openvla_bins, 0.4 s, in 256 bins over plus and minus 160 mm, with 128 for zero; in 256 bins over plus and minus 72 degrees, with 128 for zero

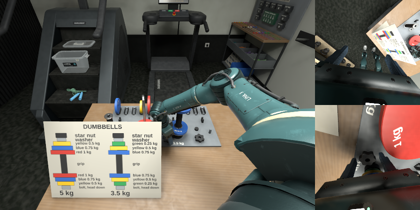R 47 165 792, 21 68 70, -50 -54 68, 66. L -451 -15 277, 0 78 63, 81 -37 46, 110. Base. Head -36 39. Camera 657, 0 -78 -63

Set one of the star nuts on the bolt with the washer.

128 129 129 128 128 128 152 128 128 128 128 128 128 255 128 128 128 128 128
